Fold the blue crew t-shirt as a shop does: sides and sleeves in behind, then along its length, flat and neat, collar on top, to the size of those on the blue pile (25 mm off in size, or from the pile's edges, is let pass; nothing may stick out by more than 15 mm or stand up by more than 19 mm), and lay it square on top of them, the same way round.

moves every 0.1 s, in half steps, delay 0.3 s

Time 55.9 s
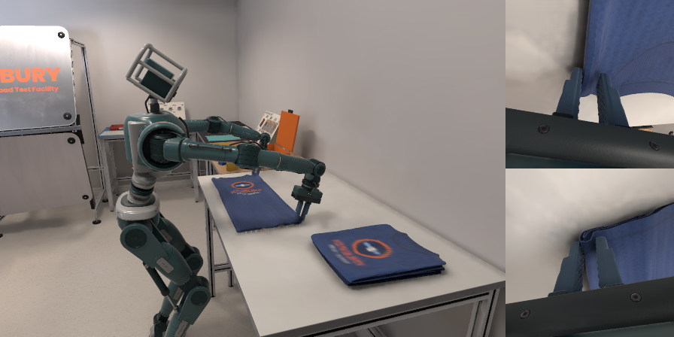C516 R545640545473596492408472474025e493567518 L501639695474596492408473474028e443567695

hold
hold
hold
R503500501 L503500501
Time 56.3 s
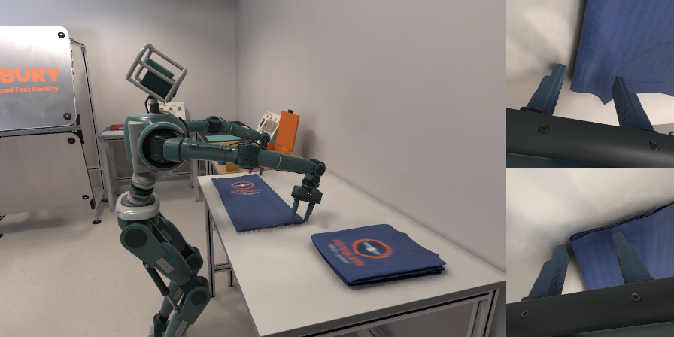C516 R545640545473596492408472474060e493567518 L501639695474596492408473474061e443567695

R505500501501500497500 L505500501501500497500
R511498503501500495500 L511500503501500495500
R516496504502500492500 L516498504502500492500
R520496507504500491500 L519496505503500489500
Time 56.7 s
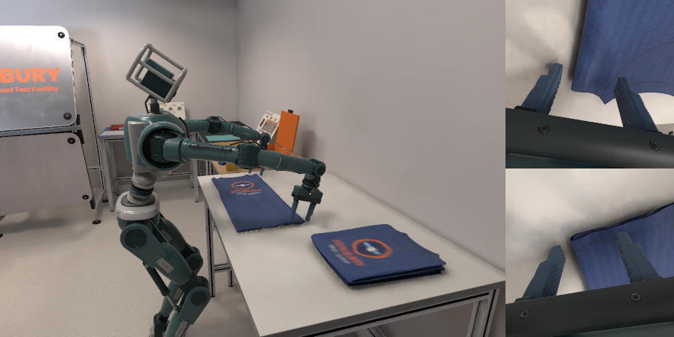C516 R545640545474596492408472474061e493568518 L501639695474596492408473473061e443567695

R520496507503500489500 L520494507503500489500
R519496505505500488500 L520494507503500489500
R517494506505500488500 L519494505503500489500
R514494504503500489500 L514494504503500489500
